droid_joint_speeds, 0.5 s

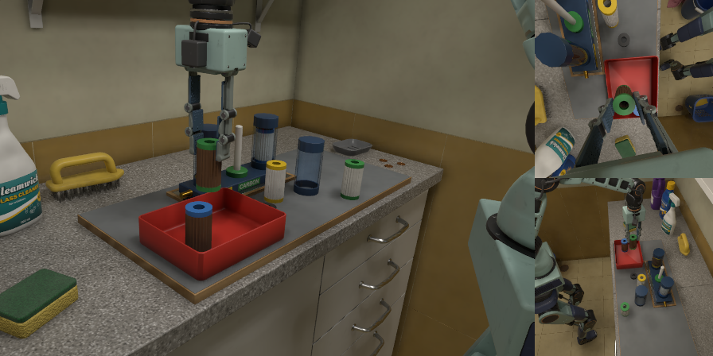R joints 33 28 32 97 -17 60 -73, 521 -82 1055, -1 0 -100, -97 23 1, 41. Torso joints 403. Base. Camera 244 553 1268, 25 -90 -36, -95 -29 7

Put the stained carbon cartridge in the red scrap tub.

[-0.06, 0.05, -0.02, 0.08, -0.05, -0.12, 0.07, 0.74, 0.000, 0.000, 0.000, 0.000]
